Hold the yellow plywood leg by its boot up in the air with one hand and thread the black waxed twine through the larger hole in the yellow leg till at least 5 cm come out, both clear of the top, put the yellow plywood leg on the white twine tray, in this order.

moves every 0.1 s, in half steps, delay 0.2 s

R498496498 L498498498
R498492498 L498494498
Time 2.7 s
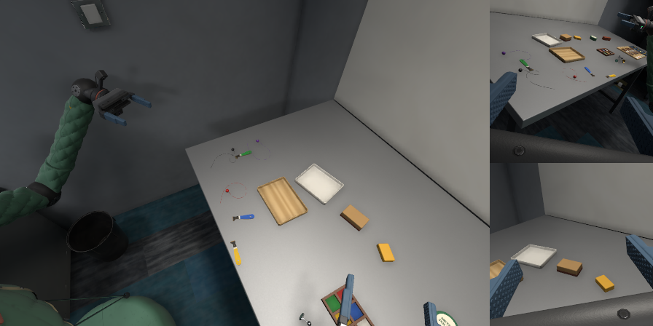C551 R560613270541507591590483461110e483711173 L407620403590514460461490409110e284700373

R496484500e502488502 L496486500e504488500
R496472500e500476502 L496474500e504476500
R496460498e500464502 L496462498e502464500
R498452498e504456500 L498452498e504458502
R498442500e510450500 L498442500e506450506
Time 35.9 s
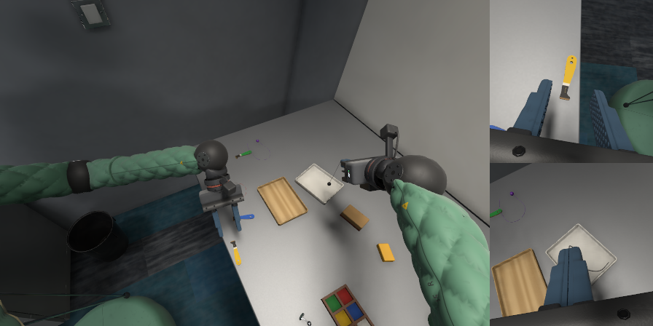C551 R564618347488568573599500516000e541569183 L487652312521572434405500469041e356653361

hold
hold
hold
hold
hold
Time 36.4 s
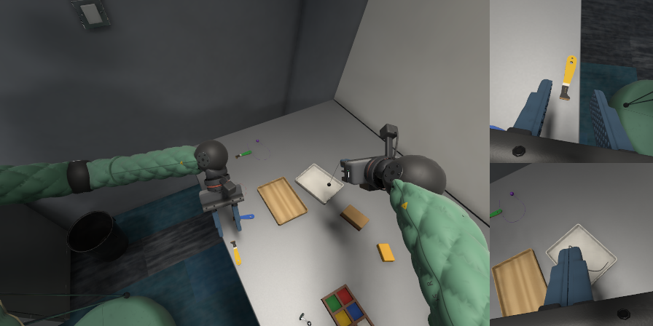C551 R564618347488568573599500516000e541569184 L487652311521572434405500469041e356653361

hold
hold
hold
hold
hold
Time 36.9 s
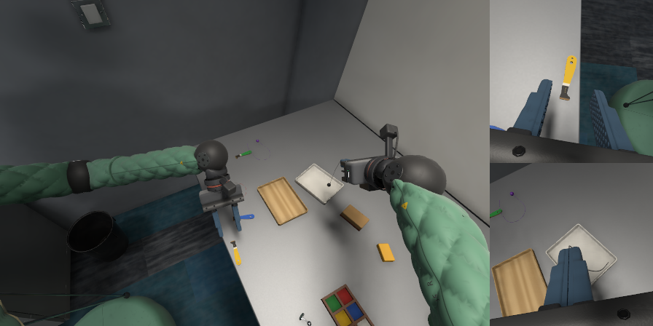C551 R564618347488568573599500516000e541569184 L487652311521572434405500469041e356653361

hold
hold
hold
hold
hold
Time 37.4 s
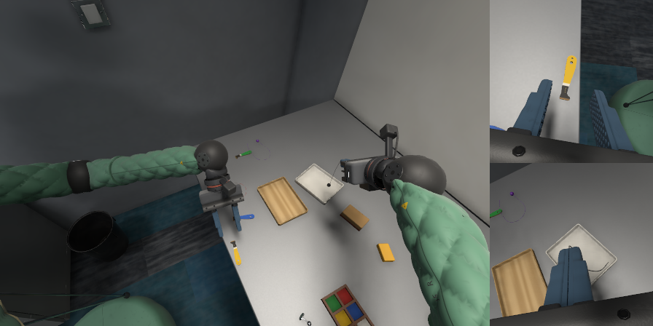C551 R564618347488568573599500516000e541569184 L487652311521572434405500469041e356653361

hold
hold
hold
hold
hold
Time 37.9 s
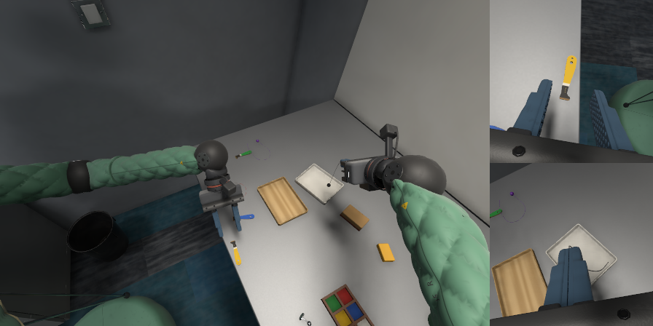C551 R564618347488568573599500516000e541569184 L487652311521572434405500469041e356653361

hold
hold
hold
hold
hold
hold
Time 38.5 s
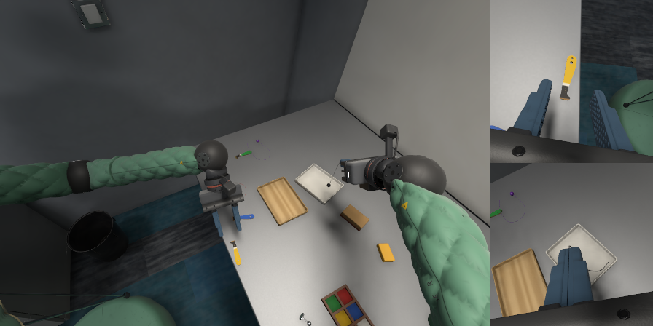C551 R564618347488568573599500516000e541569184 L487652311521572434405500469041e356653361

hold
hold
hold
hold
hold
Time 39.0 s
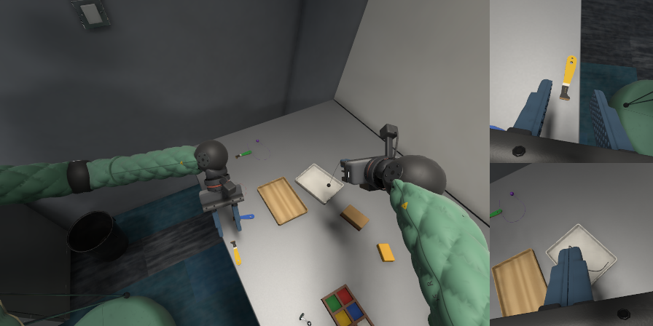C551 R564618347488568573599500516000e541569184 L487652311521572434405500469041e356653361

hold
hold
hold
hold
hold
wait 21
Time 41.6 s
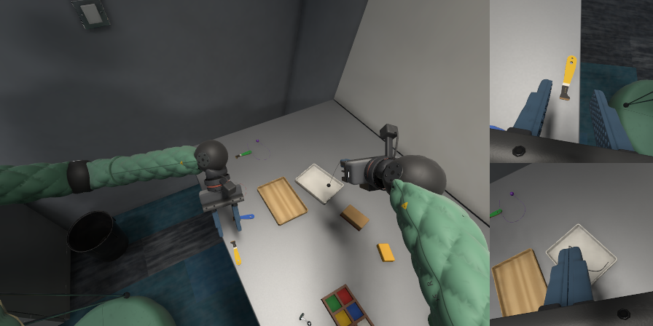C551 R564618347488568573599500516000e541569184 L487652311521572434405500469041e356653361

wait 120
L498498498500500500482
L500510494
L502526488
L504538484
L504544484
L502538490
L500528494e504512484
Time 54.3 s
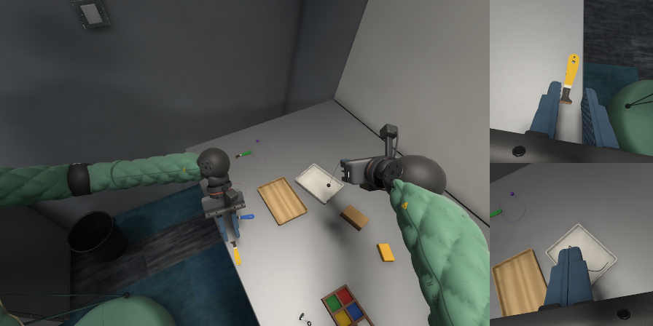C551 R564618347488568573599500516000e541569184 L488660309521572434405500469023e356656358

L498518498
L498510498
L498502500
hold
hold
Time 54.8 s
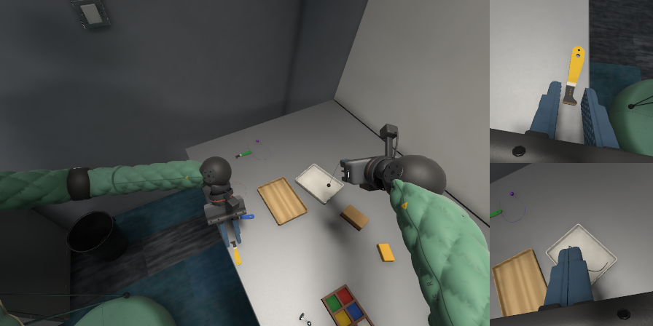C551 R564618347488568573599500516000e541569184 L488665308521572434405500469023e355657357

hold
hold
hold
hold
hold
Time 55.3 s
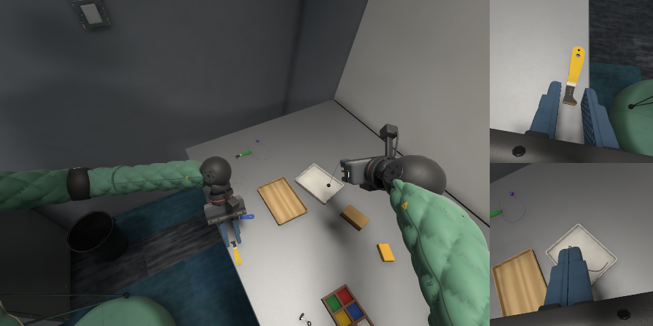C551 R564618347488568573599500516000e541569184 L488665308521572434405500469023e355658356

hold
hold
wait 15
L498500500500500500487
hold
hold
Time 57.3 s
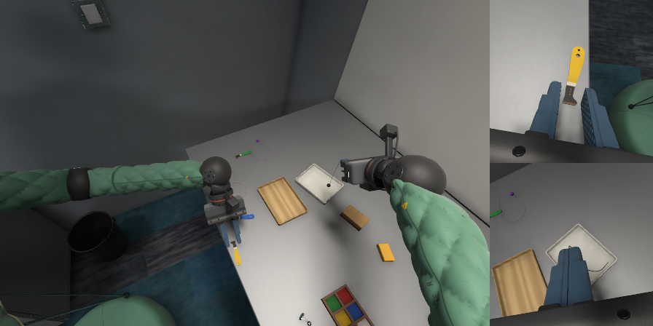C551 R564618347488568573599500516000e541569184 L488665308521572434405500469022e355658356

hold
hold
L496500498502500500496
L496500498502500500505
hold
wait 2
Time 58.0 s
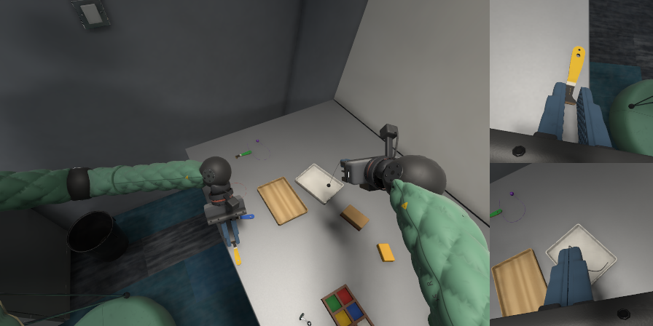C551 R564618347488568573599500516000e541569184 L488665308521572434405500469014e355657357

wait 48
R496494498498502502500 L498488498
R496492498498504504500 L498474500
R494488500496506506500 L500448500500496500500
R494486500494510508500 L506424504498492498500
R492482502492514512500 L522408510498484498500e532476504
R490480500490518516500 L540404518496478498500e542472500
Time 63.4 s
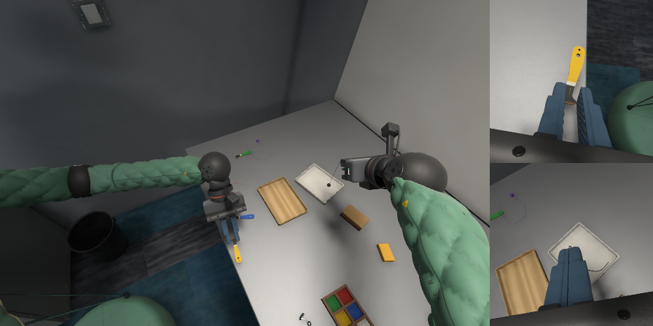C551 R563617347489570571599504512000e541569184 L489655309523572435406500467014e357654359

R490478500488520518500 L560410525496474496500e552464501
R490476500488520518500 L574420533498472496500e556460499
R490474502488520520500 L582440537498470496500e558464493
R490476500488522520500 L584462539498470496500e552470487
R488478500488520518500 L582482539496470496500e548476483
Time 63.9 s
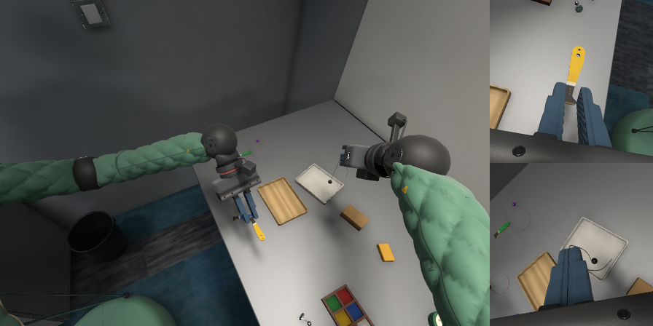C551 R562612347489575565597521492000e542569187 L506634316539570440416501446014e368646359

R488478500490518516500 L584490539498470496500e548478479
R490482500490516514500 L584498541498470496500
R494484500492512510500 L582498537498472496500
R496488500496508506500 L582498539498472496500
R496492498498504504500 L582498539498470496500
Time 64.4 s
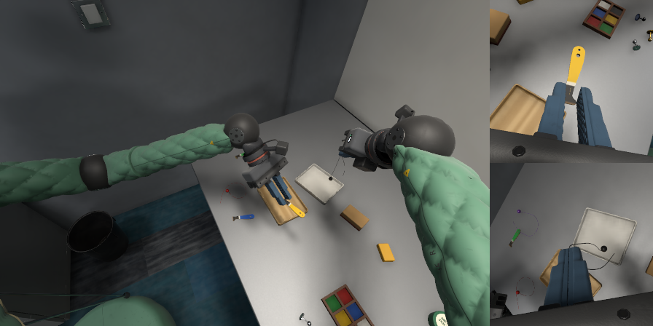C551 R560608347488580559591533474000e543569190 L531632328557567452435500424014e380640355

L582498539498470496500e548460485
L580498539498470496500e548448495
R496496500500500500500 L574496537498472496500e544446495
L562498531498474496500e538446500
L544498523500480496500e530458498
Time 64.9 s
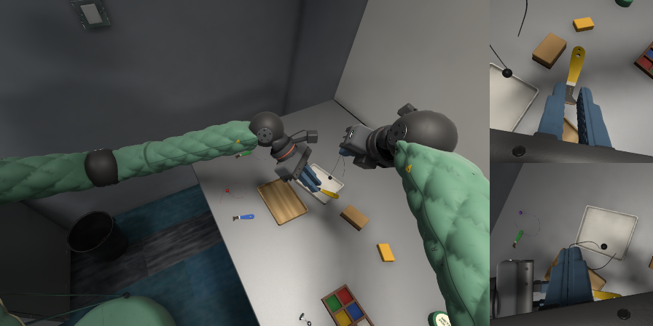C551 R560607347487580559590534473000e543569190 L553632338569564466456500410014e390629354

L524498516500486498500
L508498506500492498500
hold
hold
hold
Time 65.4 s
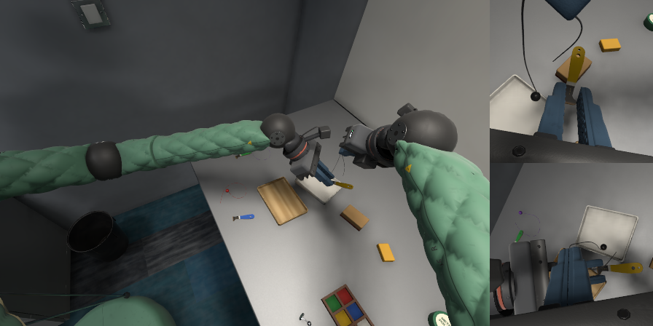C551 R560607347487580559590534473000e543569190 L558632341573563472464500407014e393624354

L498496500
hold
hold
hold
hold
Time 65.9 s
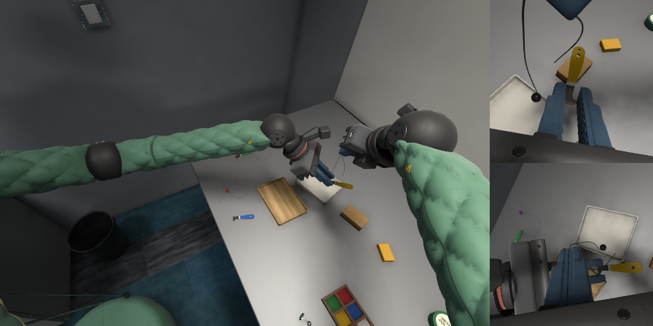C551 R560607347487580559590534473000e543569190 L558632341573563472464500407014e393624354

L494496504
L494498510
L492500516
L490500520
L490498522
L494496520
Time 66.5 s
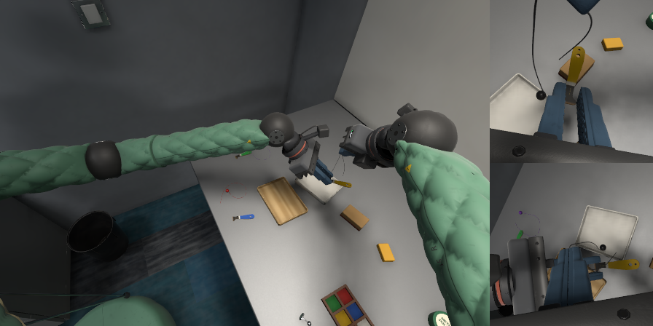C551 R560607347487580559590534473000e543569190 L557633343573563472464500407014e392624356

L496496516
L496494514
L496494508
L496494504
hold
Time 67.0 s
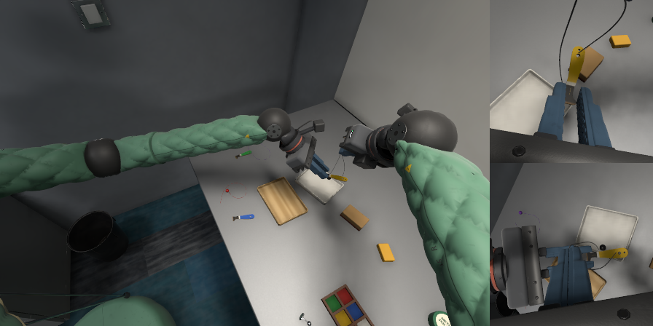C551 R560607347487580559590534473000e543569190 L556633349573563472464500407014e391624357

L496494500
hold
hold
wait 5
L496492496
L494488496
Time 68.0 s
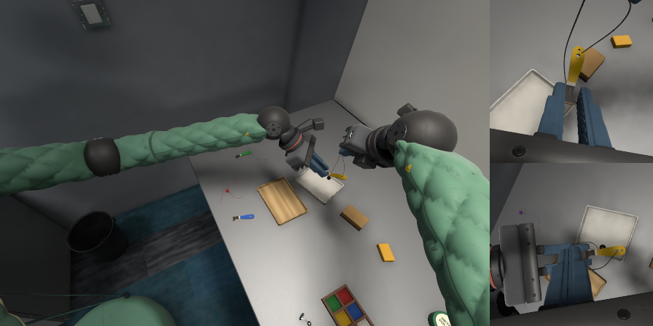C551 R560607347487580559590534473000e543569190 L556633349573563472464500407014e391624357

L494486496
L494486496
L494486496
L494484498
L494482496
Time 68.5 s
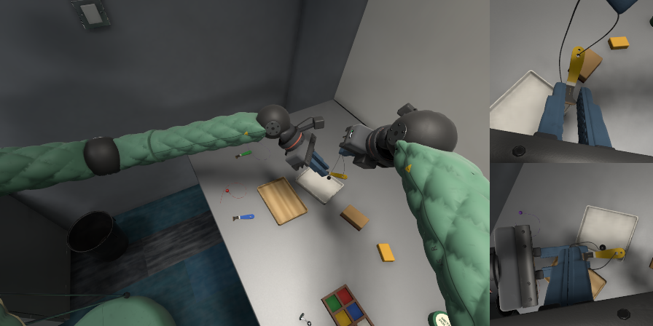C551 R560607347487580559590534473000e543569190 L555630348573563472464500407014e391623358

L494480496
R498500500502498498500 L494482496
R500504502504496496500 L496482498
R502508502508492492500 L496482500
R502510502512488490500 L496482500
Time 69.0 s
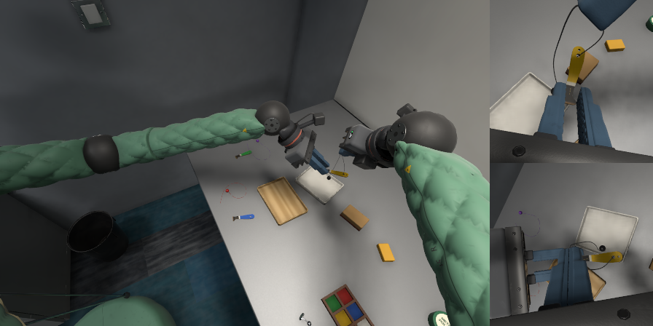C551 R560608348487579560591534474000e543569190 L555627347573563472464500407014e391622359

R502514500514484488500 L496482498
R500514498514484488500 L498484498
R500516498514484486500 L498488500
R502516496514484486500 L496490500
R504516496516484488500
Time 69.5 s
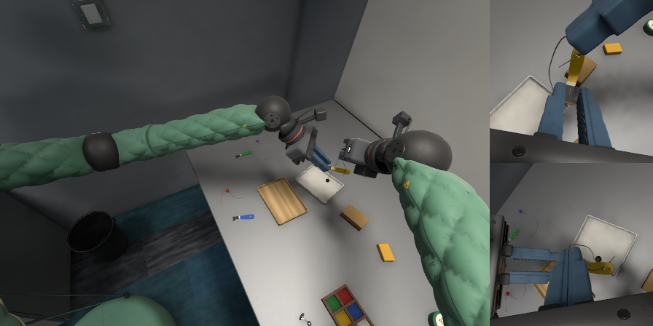C551 R561613348487572568597525492000e542569186 L555623348573563472464500407014e391620360

R506512494516484488500
R506508494512486490500 L498496498
R504504496508490492500 L498494498
R500502498504494494500
L496496500
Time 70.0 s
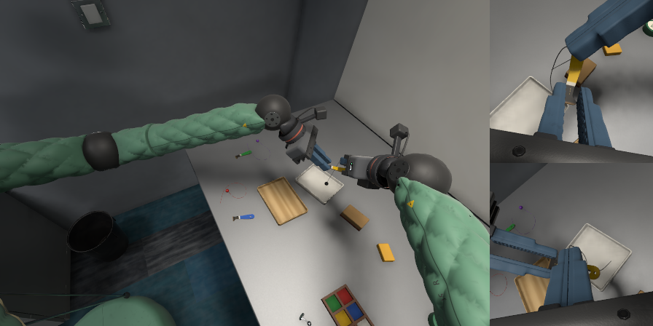C551 R563617347484566574598517506000e541569183 L555623348573563472464500407014e391620360

hold
hold
hold
R498496498
hold
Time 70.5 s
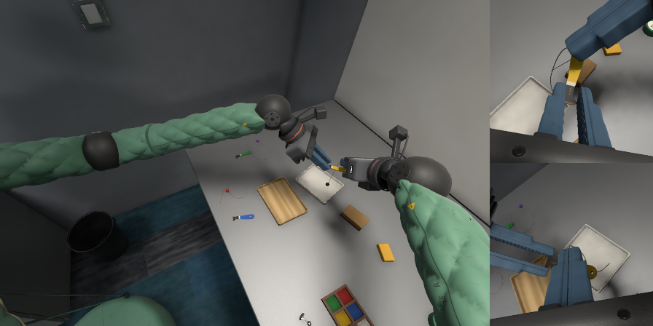C551 R563617347484566574599515507000e541569183 L555623348573563472464500407014e391620360

hold
hold
hold
hold
hold
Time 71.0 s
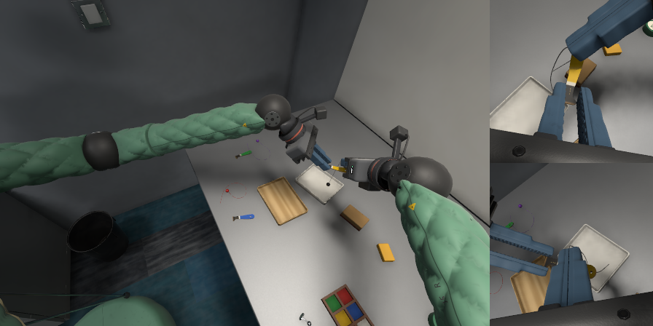C551 R563617347484566574599515507000e541569183 L555623348573563472464500407014e391620360

hold
hold
hold
hold
hold
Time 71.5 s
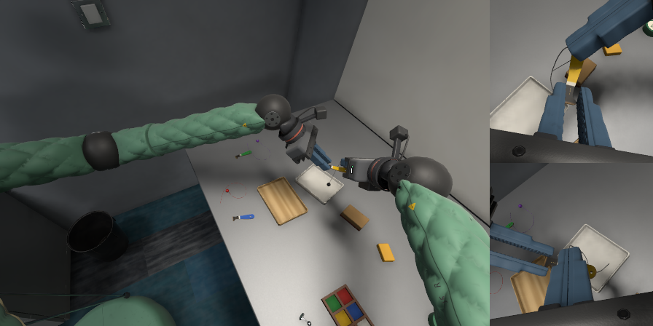C551 R563617347484566574599515507000e541569183 L555623348573563472464500407014e391620360

hold
hold
hold
hold
hold
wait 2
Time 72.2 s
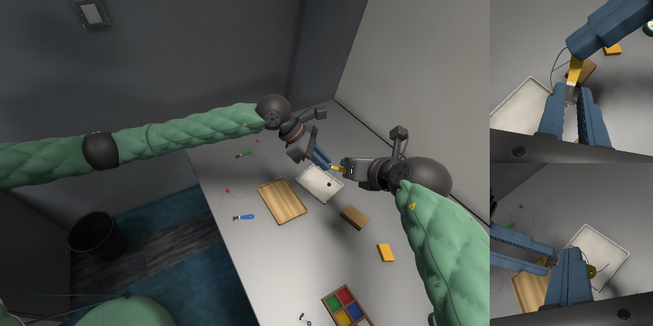C551 R563617347484566574599515507000e541569183 L555623348573563472464500407014e391620360

hold
hold
hold
hold
hold
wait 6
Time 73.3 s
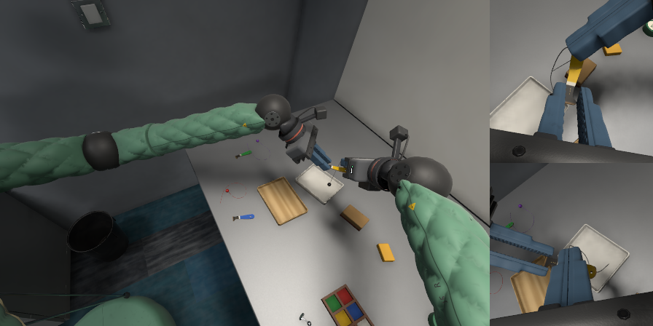C551 R563617347484566574599515507000e541569183 L555623348573563472464500407014e391620360

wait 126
R496496508 L496496506
R494498518 L494498518
R492502534500498498500 L494500534500500502500
R491506546500496496500 L491504546
R489510554500496494500e513524562 L491508552502500502500
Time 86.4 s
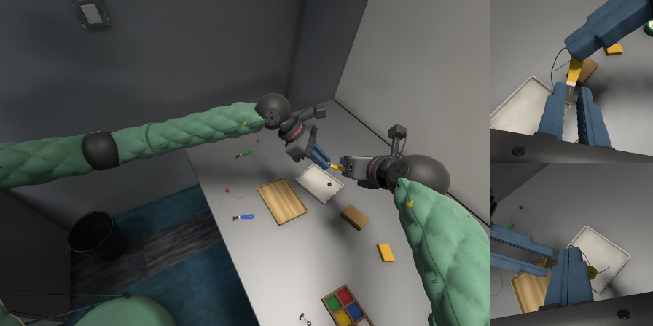C551 R563618351484566574599515508000e542571187 L554623352572563472464500407014e391619361

R489514554500496494500e513522564 L491514554e512490494
R489520552500496494500 L491516550502500502500e514492492
R491524548500496494500 L489524548
R492532538500496494500 L492528538502500502500
R494538524500496494500 L494536524502500502500
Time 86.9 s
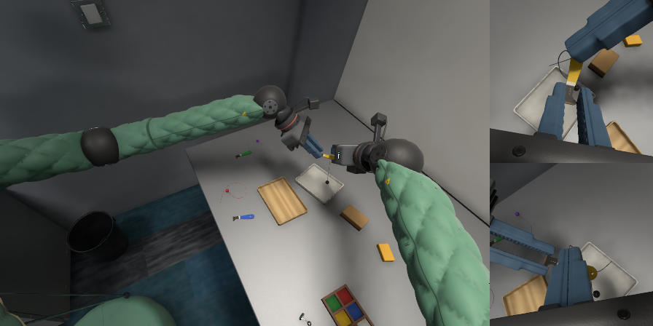C551 R561623364484567573599511512000e544576200 L553628364571565473464500407014e390618363

R496544510500496494500 L496542510502500504500
R496546500502494494500 L498546500
R500548494502496494500 L500548494502500502500
R502552490500496494500 L502550490502500502500
R508552486500496494500 L508550484
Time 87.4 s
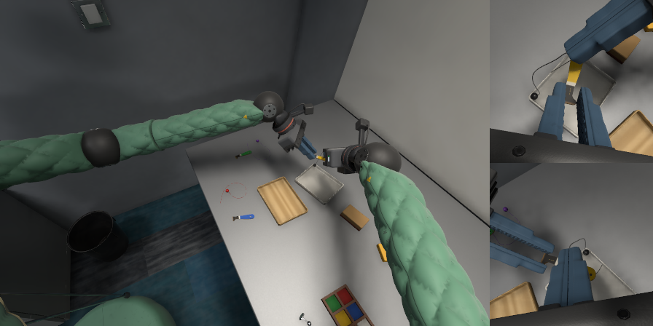C551 R561636368484567573598505517000e544580204 L552641369569567474464500407014e390620361

R512550480500496494500 L512550480500498502500
R514548476500496496500 L514548476502498504500
R516546474498496496500 L514544476
R512540478 L512536478
R508532486500498498500e500514516 L506532486
